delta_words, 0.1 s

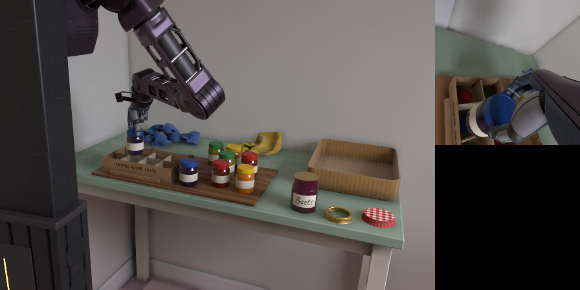R -254 362 1257, -1 100 0, -40 0 92, 45, tips 13 9 105, 20 67 105, 5 67 105, -9 35 47, -18 35 43. Base. Camera 1315, 1 30 95, 100 -3 0

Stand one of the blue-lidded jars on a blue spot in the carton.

R left 11 down 6 near 2 tipaway 0 close 14t502523496i499488498m500487497r500500500l500500500 B500500500
